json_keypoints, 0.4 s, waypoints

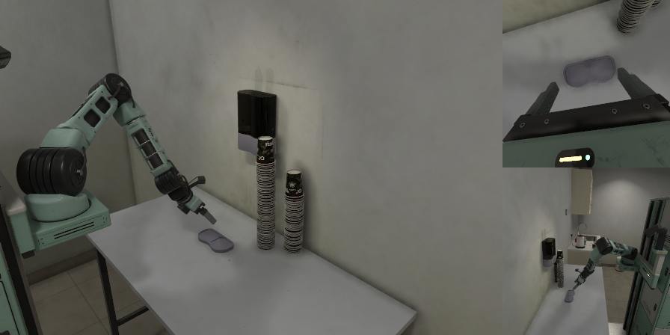R 711 -26 143, 59 0 -81, 0 -100 0, 110. Camera 31 -1064 841, 61 69 -38, 75 -66 0
{"arm": {"points": [640.1, -25.9, 240.3, 710.6, 39.1, 143.2, 710.5, -90.9, 143.1]}}

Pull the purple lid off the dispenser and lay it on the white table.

{"arm": {"points": [634.7, -26.1, 247.9, 705.3, 38.6, 150.6, 705.2, -91.4, 150.9]}}
